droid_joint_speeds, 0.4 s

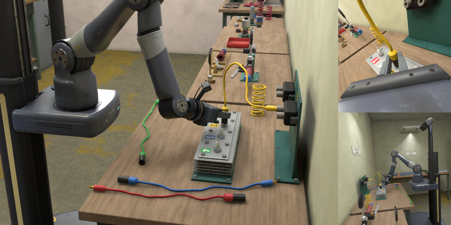R joints 20 58 101 101 65 -158, 558 25 108, 61 72 -33, 77 -64 1, 19. Torso joints 492. Base. Camera 673 -1360 659, -20 91 -37, 98 21 0

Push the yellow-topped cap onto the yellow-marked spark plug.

[-0.01, 0.07, -0.04, 0.01, -0.03, -0.03, 1.00, -0.002, 0.000, 0.000, 0.000]
